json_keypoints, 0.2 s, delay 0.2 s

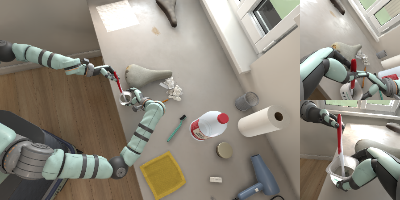R 546 -373 43, -29 57 -77, 89 45 0, 54, tips 13 7 104, 18 73 105, 4 73 105. L 583 -290 120, -14 -99 -9, -90 9 43, 0, tips 12 -29 104, 14 -46 106, 5 -37 55. Camera 226 -503 975, 37 3 -93, 44 -88 15
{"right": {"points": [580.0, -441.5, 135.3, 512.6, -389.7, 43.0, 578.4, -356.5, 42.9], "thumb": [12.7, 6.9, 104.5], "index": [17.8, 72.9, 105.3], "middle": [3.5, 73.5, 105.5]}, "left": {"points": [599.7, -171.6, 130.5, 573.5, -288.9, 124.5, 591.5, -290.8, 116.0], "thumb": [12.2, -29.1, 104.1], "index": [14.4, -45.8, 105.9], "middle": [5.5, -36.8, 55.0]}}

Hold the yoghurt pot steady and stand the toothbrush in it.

{"right": {"points": [580.1, -441.5, 135.5, 519.3, -386.4, 43.1, 571.9, -359.9, 43.1], "thumb": [13.0, 11.5, 104.5], "index": [17.7, 68.4, 105.4], "middle": [3.5, 72.8, 105.4]}, "left": {"points": [600.9, -171.8, 130.7, 574.7, -289.2, 124.7, 592.7, -291.0, 116.2], "thumb": [16.2, -45.1, 98.1], "index": [16.8, -28.5, 98.6], "middle": [5.5, -37.9, 53.0]}}
